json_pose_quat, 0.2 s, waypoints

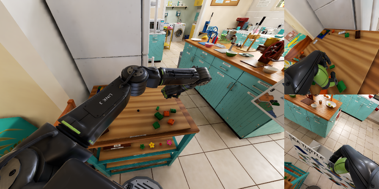R 478 -500 1289, 7 41 -91, 54 -78 -31, 0, tips 15 40 124, 19 54 125, 4 54 125, -12 51 121, -27 51 109. L 571 50 956, 15 1 -99, 7 -100 0, 15, tips 17 -26 107, 17 -68 107, 6 -43 74, -10 -40 66, -21 -39 60. Base. Head 24 41. Camera 101 33 1362, 69 30 -66, 40 -92 0
{"right": {"position": [0.478, -0.500, 1.289], "rotation": [0.193, -0.940, -0.266, -0.090], "gripper": 0.000, "thumb": [0.015, 0.040, 0.124], "index": [0.019, 0.054, 0.125], "middle": [0.004, 0.054, 0.125], "ring": [-0.012, 0.051, 0.121], "little": [-0.027, 0.051, 0.109]}, "left": {"position": [0.571, 0.050, 0.956], "rotation": [0.002, -0.997, -0.033, -0.073], "gripper": 0.015, "thumb": [0.017, -0.026, 0.107], "index": [0.017, -0.068, 0.107], "middle": [0.006, -0.043, 0.074], "ring": [-0.010, -0.040, 0.066], "little": [-0.021, -0.039, 0.060]}, "base": [0.000, 0.000, 0.000], "head": [0.410, 0.721]}

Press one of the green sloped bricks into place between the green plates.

{"right": {"position": [0.478, -0.498, 1.291], "thumb": [0.016, 0.057, 0.117], "index": [0.020, 0.039, 0.119], "middle": [0.005, 0.052, 0.124], "ring": [-0.012, 0.049, 0.120]}, "left": {"position": [0.570, 0.051, 0.956], "middle": [0.006, -0.044, 0.074], "little": [-0.022, -0.040, 0.059]}, "base": [-0.001, -0.022, 0.030]}
